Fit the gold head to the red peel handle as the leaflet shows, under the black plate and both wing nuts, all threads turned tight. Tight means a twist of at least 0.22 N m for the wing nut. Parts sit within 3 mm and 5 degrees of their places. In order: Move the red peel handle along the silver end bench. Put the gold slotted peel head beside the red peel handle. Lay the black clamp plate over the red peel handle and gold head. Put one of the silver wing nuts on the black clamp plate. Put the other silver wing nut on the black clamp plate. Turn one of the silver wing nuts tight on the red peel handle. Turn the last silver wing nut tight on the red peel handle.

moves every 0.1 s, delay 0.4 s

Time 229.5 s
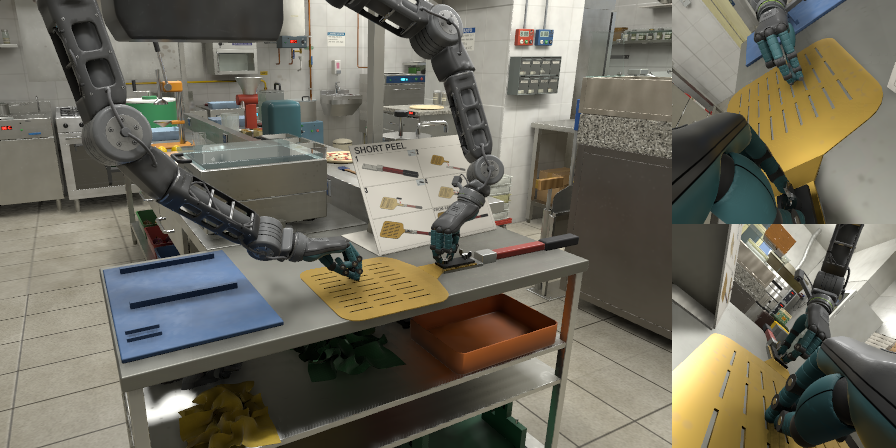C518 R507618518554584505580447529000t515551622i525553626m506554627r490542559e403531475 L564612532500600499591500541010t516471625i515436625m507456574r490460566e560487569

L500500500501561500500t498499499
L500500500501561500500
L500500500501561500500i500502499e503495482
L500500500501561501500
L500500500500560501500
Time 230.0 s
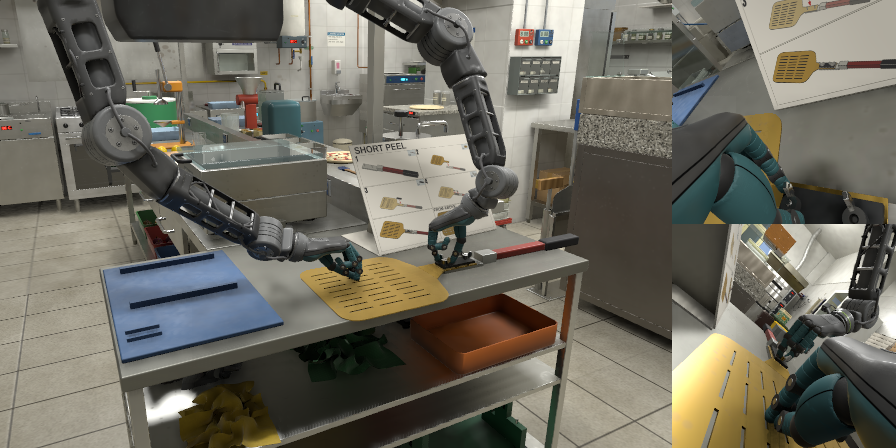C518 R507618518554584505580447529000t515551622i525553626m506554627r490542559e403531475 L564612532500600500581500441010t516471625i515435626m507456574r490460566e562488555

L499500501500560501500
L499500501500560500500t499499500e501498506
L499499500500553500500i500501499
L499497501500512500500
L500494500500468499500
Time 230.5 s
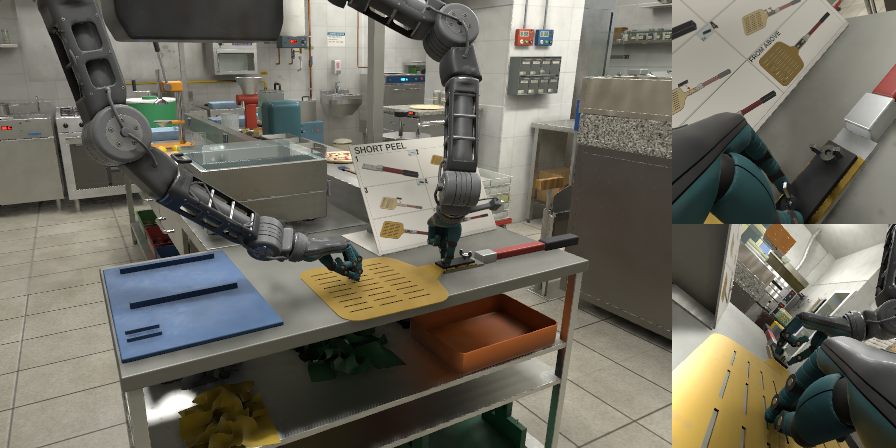C518 R507618518554584505580447529000t515551622i525553626m506554627r490542559e403531475 L564612532500600500489500401010t515471624i515436626m507456574r490460566e563486549

L500492501500442499500t499499500
L499491502500437500500t501500500
L499491502500436500500i500499500
L499492500500435500500i500499501
L499494501500435500500e500497514
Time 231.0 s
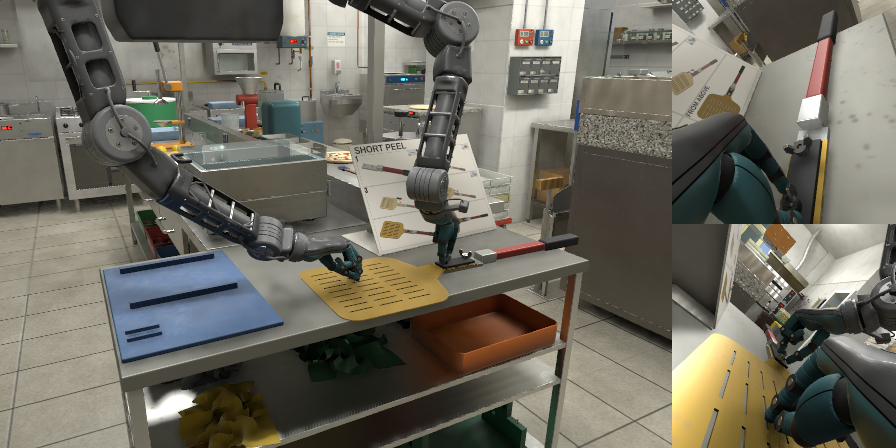C518 R507618518554584505580447529000t515551622i525553626m506554627r490542559e403531475 L564611532500600500457500410008t514470624i515437625m507456574r490460566e564486551

L499496501500436500500
L500498500500436500500
L499500501499436500500
L500500501499436499500
L500500501500436499500
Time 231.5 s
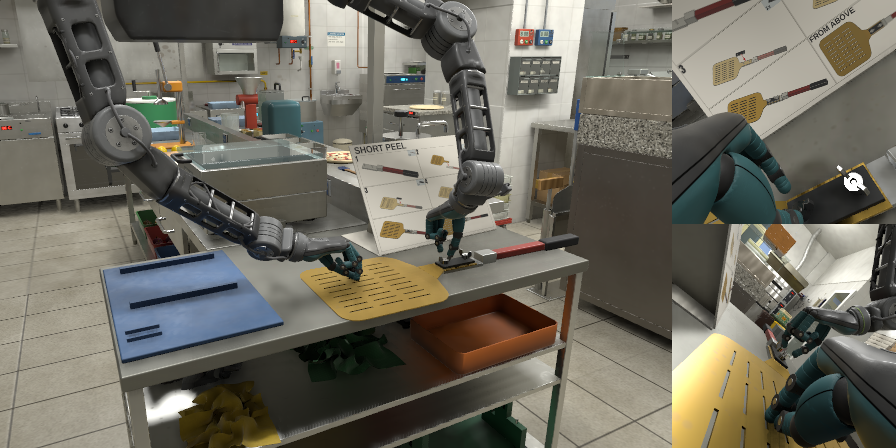C518 R507618518554584505580447529000t515551622i525553626m506554627r490542559e403531475 L564607532500600500569500428009t515470624i515436626m507456574r490460566e563485558

L501500500500435500500
L501500501499436500500
L501500501499440499500
L501500501499446499500
L501500501500463500500
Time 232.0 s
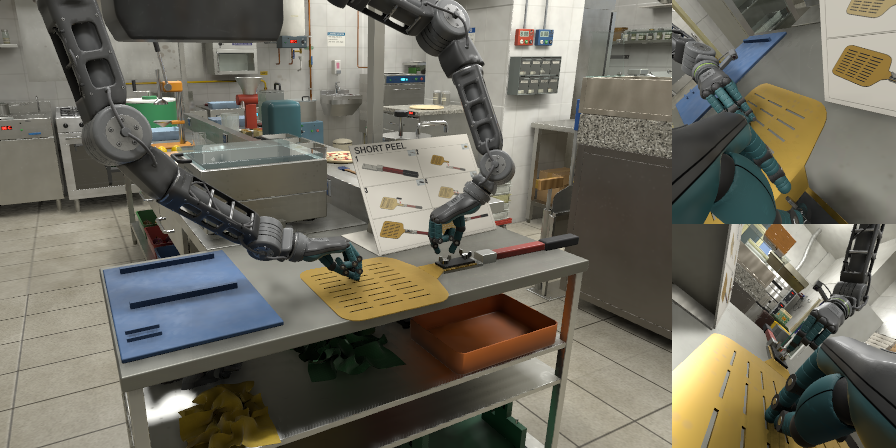C518 R507618518554584505580447529000t515551622i525553626m506554627r490542559e403531475 L564607532500600501598500518009t515470624i515436626m507456574r490460566e562482570

L500500502500483500500
L501500500
hold
hold
hold
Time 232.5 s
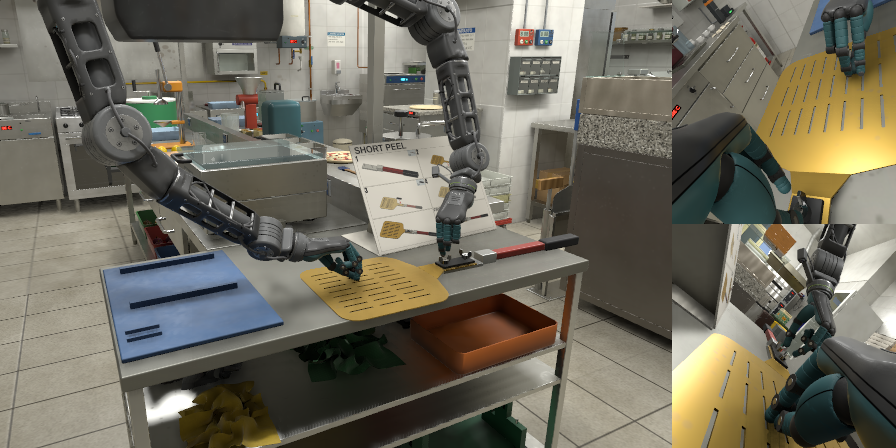C518 R507618518554584505580447529000t515551622i525553626m506554627r490542559e403531475 L564607533500600500541500591009t515470624i515436626m507456574r490460566e559476583

L499506501500498500500
L499512501500497500500
L499515501500497500500
L501512500500501500500
L501507500500513500500
L500503500500527500500
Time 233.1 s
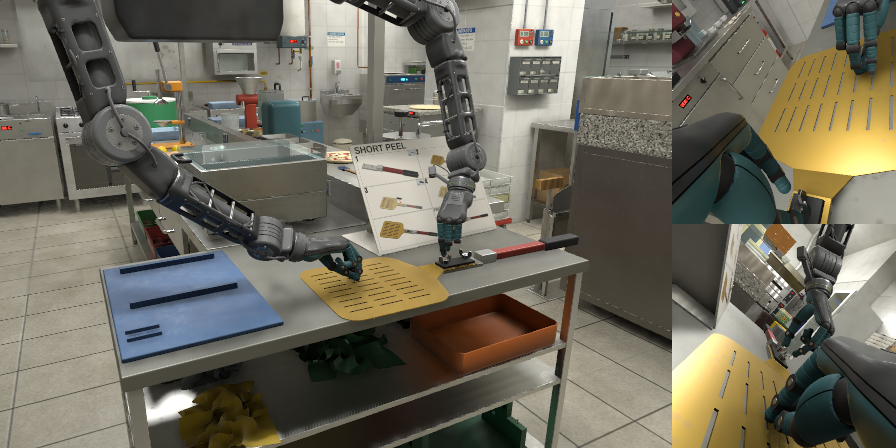C518 R507618518554584505580447529000t515551622i525553626m506554627r490542559e403531475 L564608533500600500539500592009t515470624i515436626m507456574r490460566e558478583

L499501500500540500500
L499500501500548500500e507508473
L500500501501551500500
L500500501501552500500
L500500501501552501500
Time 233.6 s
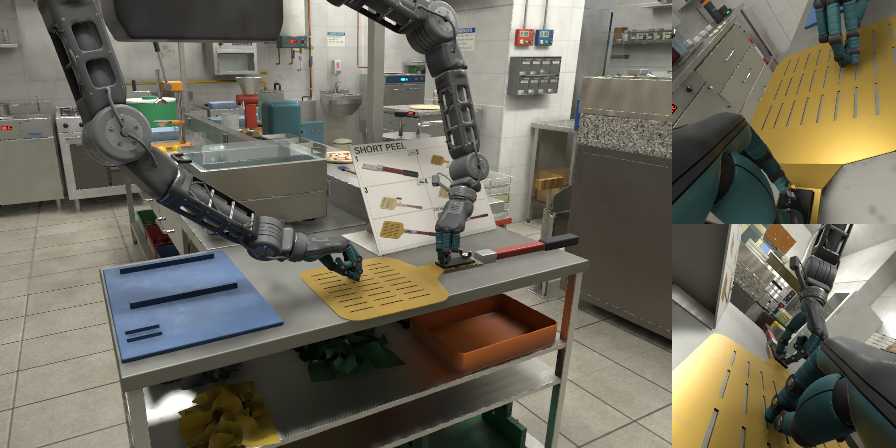C518 R507618518554584505580447529000t515551622i525553626m506554627r490542559e403531475 L564612533500600499559501581009t515470624i515436626m507456574r490460566e559483577

L500500501501551501500
L500500501501547500500t499500500i500501499
L500500501501541500500
L500500501501525500500
L500500501500510500500t499499500
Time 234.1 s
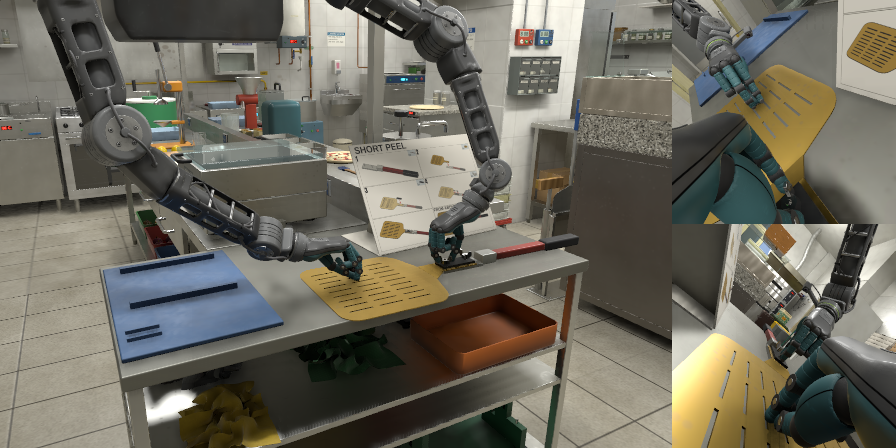C518 R507618518554584505580447529000t515551622i525553626m506554627r490542559e403531475 L564612532500600499600500505010t516471624i515436626m507456574r490460566e561488563

hold
hold
Lt499499500
Li500501500
hold
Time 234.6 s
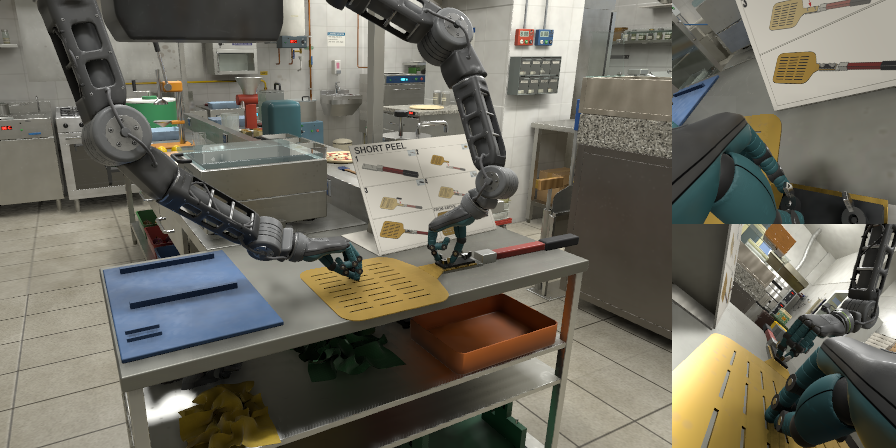C518 R507618518554584505580447529000t515551622i525553626m506554627r490542559e403531475 L564612533500600499591500459010t515471624i515436625m507456574r490460566e562488558

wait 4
L500500501
Lt499498500i500502500
hold
hold
hold
R497508499 Lt500493499i501506500
R497506499r500499501
R497504499 Lt500498499i500502499
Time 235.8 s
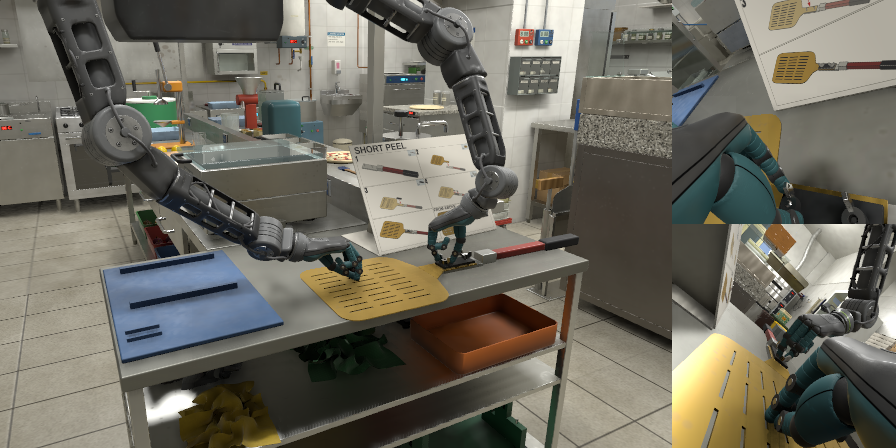C518 R507618518554584505580447529000t515551622i525553626m506554627r490542559e403531475 L564612533500600500591500459009t515470625i515436626m507456574r490460566e562488558

R497503499 Lt501492498i501508497m500500499r500500499
Rr500500501 L500500500t501486496i502514495m500500497r500500497
L500500499t502482494i503518494
R498503500 L501500499i503516494m500500497r500500497
L501500499t502483494i503516494m500500497r500500497
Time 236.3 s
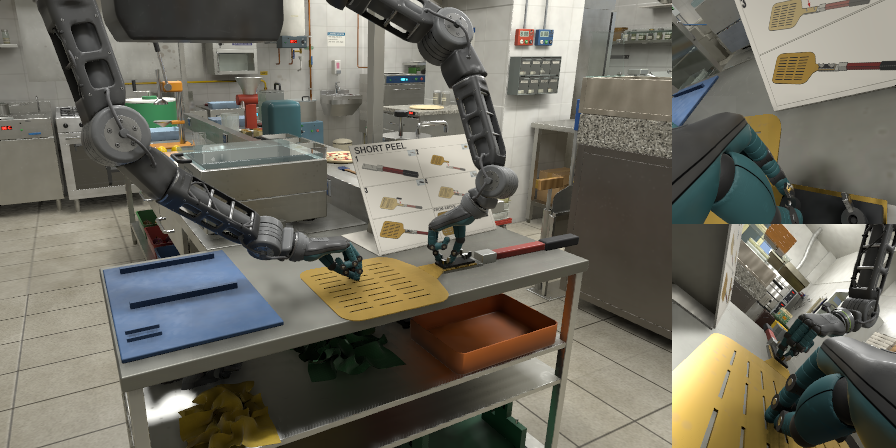C518 R507618518553585504580448529000t515550622i525552626m506553626r490541560e402532475 L564612533500600500591500459007t515469625i515437626m507456574r490460566e562488558

Lm500500497
Lm500500497r500500497
L500500500m500500497r500499497
L499500501
Lm500500497r500499498
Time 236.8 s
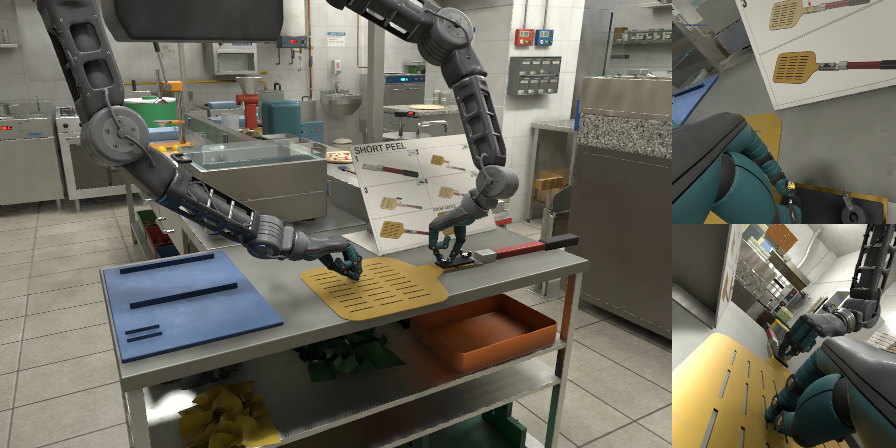C518 R507618518553585504581448529000t515550622i525552626m506553626r490541561e402532475 L564612532500600500591500459003t515465624i516440625m507456570r490460561e562488558

Lt501487496i502514495m500500497r500499498
Lt501485495i502516494
Lt501487495i502514495m500499498r500499499
Lt500492498i501509498r500499499
Lt500493498i501507498
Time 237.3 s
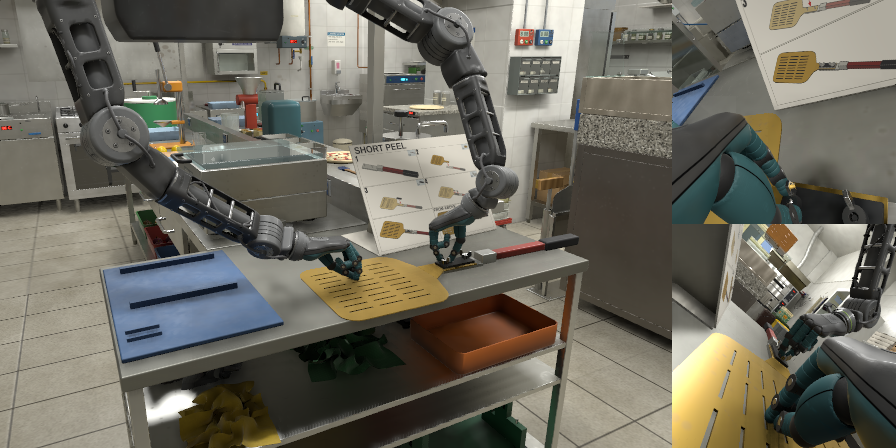C518 R507618518553585504581448529000t515550622i525552626m506553626r490541561e402532475 L564612532500600499591500459003t515466624i516440625m507456565r490459558e562488558

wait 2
L501500499r500500501
L501500498
L502500497
L501500497
L501500497i501509497
L500500498t500491498i502511497r500500499
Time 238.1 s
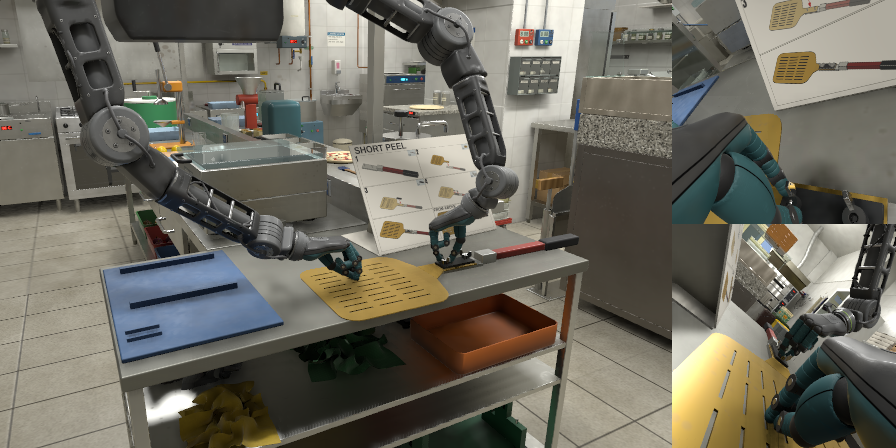C518 R507618518553585504581448529000t515550622i525552626m506553626r490541561e402532475 L564612532500600500591500459004t515466624i515439625m507455563r490457556e562488558

L500500500t500489497i502513496
L499500501t500488496i502514495
Lt500490497i502513496
Lt500494498i501508498
hold
hold
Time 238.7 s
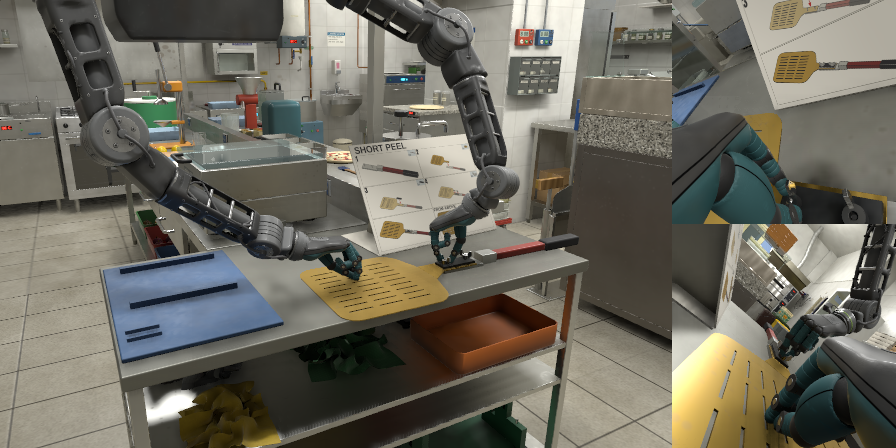C518 R507618518553585504581448529000t515550622i525552626m506553626r490541561e402532475 L564612532500600500591500459004t515466624i515439625m507455563r490457556e562488558

L500501499r500500501
L501501498
L502500496
L502500496t500492498i502510497
Lt500490497i502512496r500500499
Lt500489496i502514495
L500501500t500487496i502516494
L499501501t500486495i503517494
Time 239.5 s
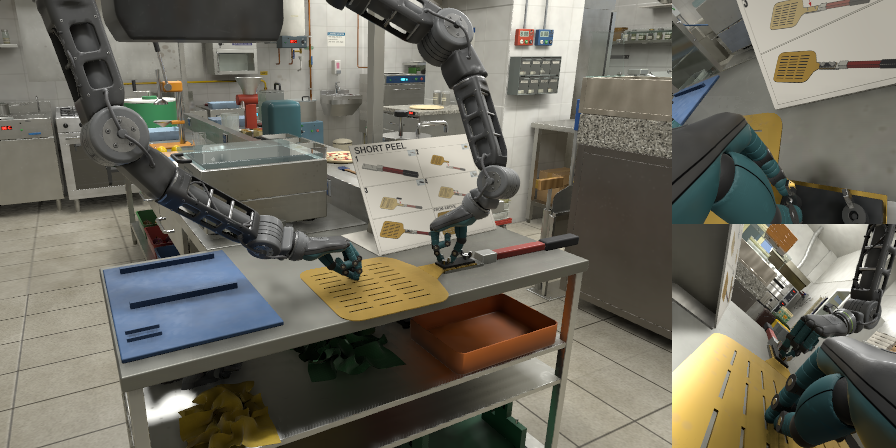C518 R507618518553585504581448529000t515550622i525552626m506553626r490541561e402532475 L565612531500600500591500459004t516466624i515439626m507455563r490457557e562489557

L499500501t500485495i503518494
Li503517494
Lt500490497i502512496
Lt499494498i501507497
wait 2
Li501508498r500500501
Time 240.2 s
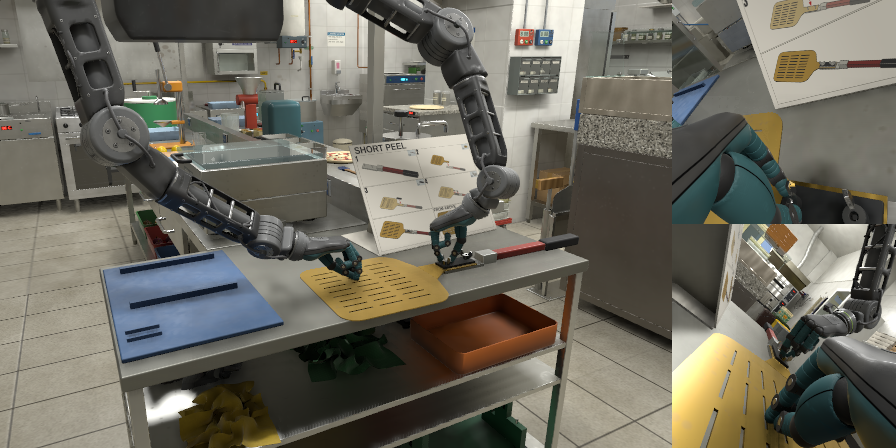C518 R507618518553585504581448529000t515550622i525552626m506553626r490541561e402532475 L564612532500600500591500459004t515466624i516439625m507455563r490457556e562488558

R498504499 Lt500490497i502512497
R498506499r500500501 L500500501501500500500t500489496i502513496
R498508499 Lt500488497
R498509499 Lt500487496i502514495r500500499
R498510499 L500500500500509500500t500488497i502512496
L500501500500523500500t500488496e502498488
R497510499 L500500500500536500500t501485495i503515494
L500500501500543500500t501482494i503518493
L500500501501546500500t501480493i504521492
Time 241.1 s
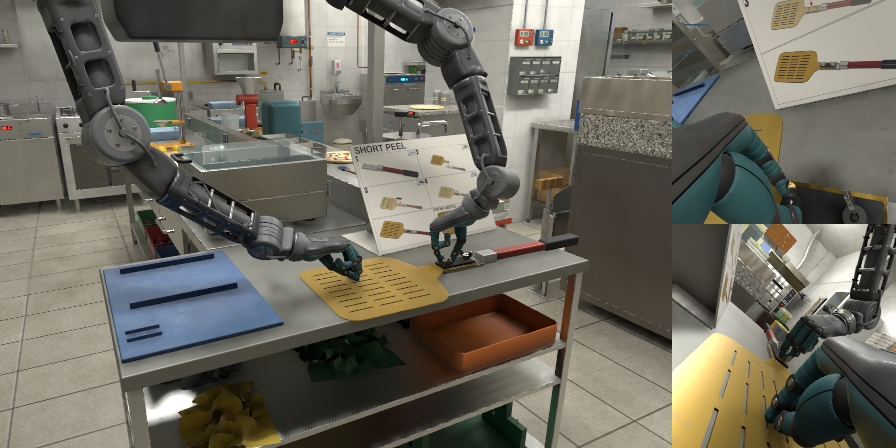C518 R507618518553584504580448529000t515550622i525552626m506553626r490541562e403531475 L564612532500600500591500459004t515466624i516440625m507455563r490457556e562489557

L500500501501547500500t499488496i502513496m500500499
L500500501501547500500t499486495i502515494
L501501501500547500500t499488496i501514495
L501501501500547500500t499486495i503515494
L501500501500547500500t499483494i503518493m500500501
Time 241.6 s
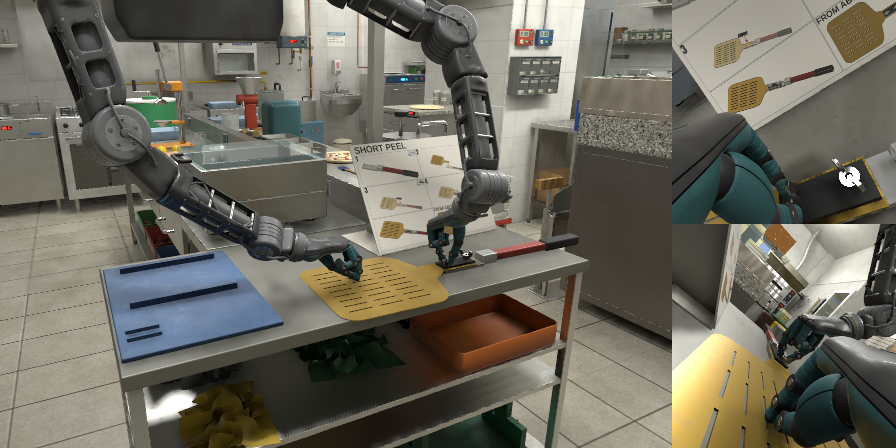C518 R507618518554584505580447529000t515551622i525552626m506553627r490541562e403531475 L564612531500600500546500411003t516465624i516440625m507455563r490457556e563487550

L501500501501547500500t499480493i504520492e501498503
L502500500500547500500t497478491i504523490e499502513
L502500500500543500500t496475490i505525489
L503500499500536500500t495474489i503527488
L503501498500524500500
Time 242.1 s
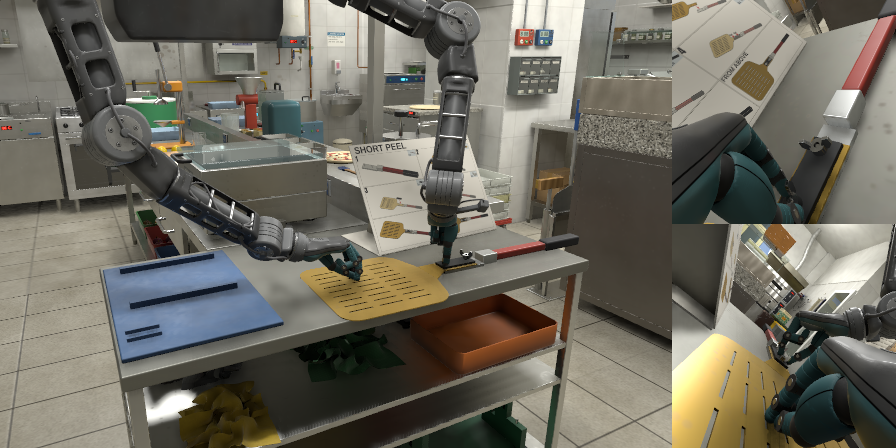C518 R507618518554584505580447529000t515551622i525552626m506553627r490541562e403531475 L564612532500600500466500406003t519466624i516440625m507455562r490457556e564485549

L501501499499512499500i505527488
Lt491474489i505527487
hold
L502500498500500500500
hold
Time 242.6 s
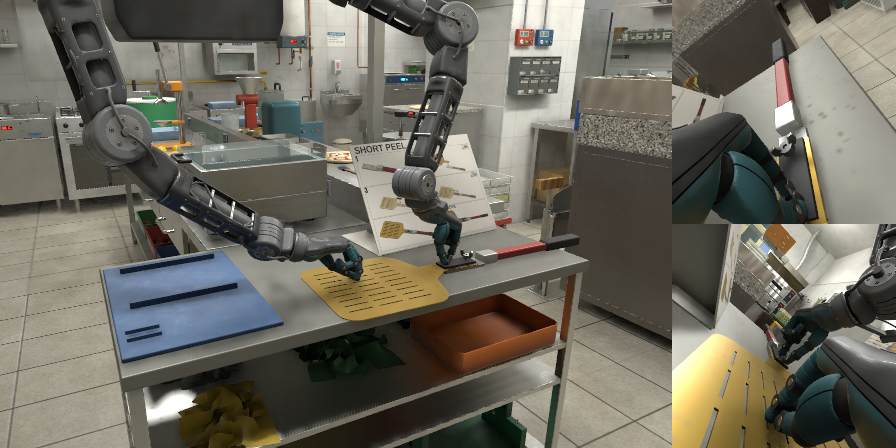C518 R508618518554584505580447529000t515551622i525552626m506554627r490541562e403531475 L564612532500600501420500441002t523464624i516441625m507455563r490457556e564485553

Lt489475489i505528487
hold
hold
L502496499t494487496i503515495
L502492499t501500500i500501500
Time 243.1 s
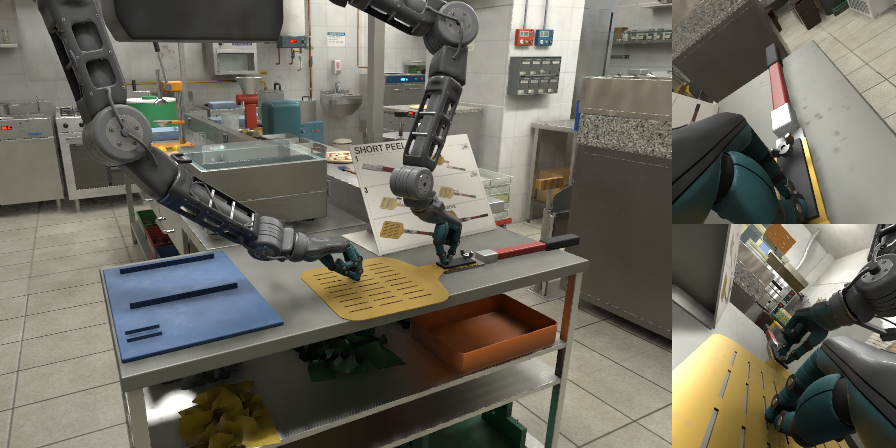C518 R508618518554584505580447529000t515551622i525552626m506554627r490541562e403531475 L564612532500600500419500441001t522464624i516440625m507455563r490457556e564485553

L502488499t500502500i500498500
L501484499t499504500i500497500
L501488499
L500494500m500500501r500500501
Lt496502500m500502504r500501505
Lt494502500m500503505r500503506
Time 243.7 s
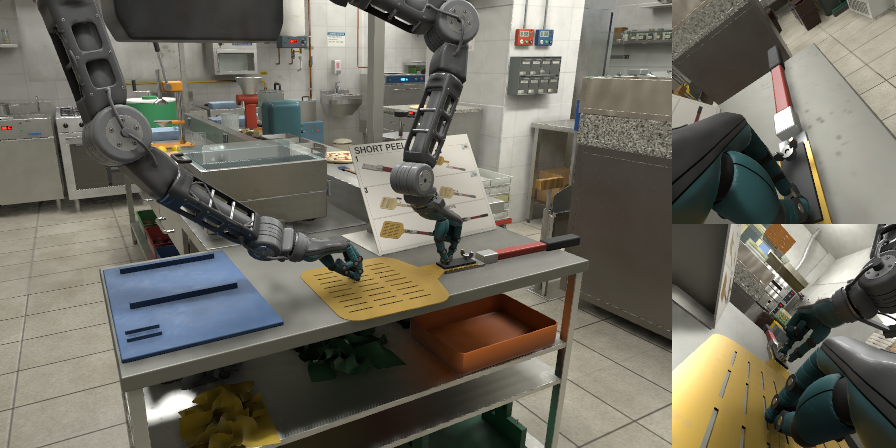C518 R508618518554584505580447529000t515551622i525552626m506554626r490541562e403531475 L564608532501600500419500442005t523466624i515438626m507455563r490457556e565482555

Lt494502500m499500505r500503507
Lm499500504r500501505
L499500500t498501500r500500504
Lm500500502
Lt499500500m500500502
